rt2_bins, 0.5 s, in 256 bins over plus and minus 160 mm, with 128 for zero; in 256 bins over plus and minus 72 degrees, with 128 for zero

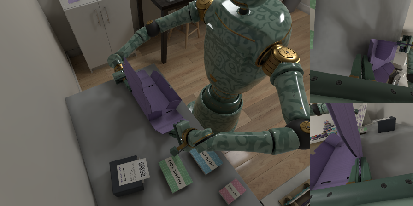R 626 -103 48, -1 99 -16, 100 1 -1, 3. L 572 219 64, 18 -66 -73, -6 -74 67, 4. Base. Camera 781 513 799, -24 -52 -82, -89 46 -3

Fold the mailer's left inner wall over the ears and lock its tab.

0 127 131 121 118 128 128 255 115 108 146 137 138 158 162 128 128 128
